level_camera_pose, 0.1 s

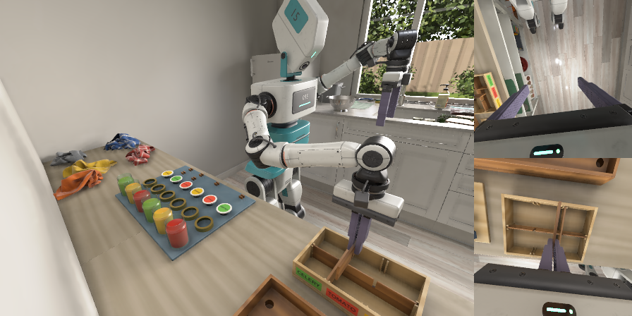R 270 452 403, -1 100 0, -68 0 73, 4. L 546 239 799, 0 100 0, 70 0 71, 128. Base. Camera 1419, -3 42 91, 100 7 0
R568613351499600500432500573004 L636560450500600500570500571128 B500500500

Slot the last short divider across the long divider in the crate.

R567613351500600500432500573000 B536500500
